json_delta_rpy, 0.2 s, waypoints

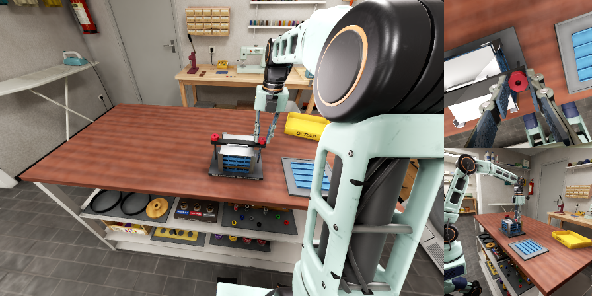R 518 43 154, 1 0 -100, -8 -100 0, 28. Base. Head 6 40. Camera 5 144 519, 76 8 -64, 11 -99 0

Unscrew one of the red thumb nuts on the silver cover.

{"arm": {"position": {"x": -0.8, "y": 1.1, "z": 0.2}, "rotation": {"roll": 0.1, "pitch": 0.1, "yaw": -0.2}, "grip": 0.27}, "base": {"forward": -0.4, "left": 0.0, "turn_left": 0.0}, "head": {"pan": -0.1, "tilt": 0.0}}
